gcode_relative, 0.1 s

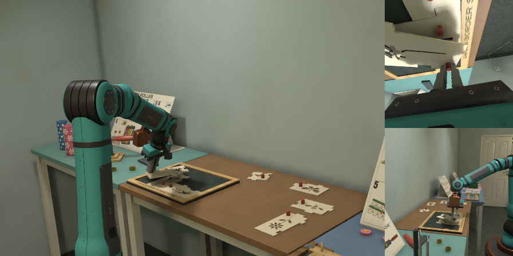R 422 525 846, -14 44 -89, -94 -33 -1, 12. Camera -192 -1254 1466, 40 88 -24, 90 -43 -7

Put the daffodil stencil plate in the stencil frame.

G91 G1 X-5.4 Y7.5 Z-0.6 A0.1 B0.0 C4.0 S0.0
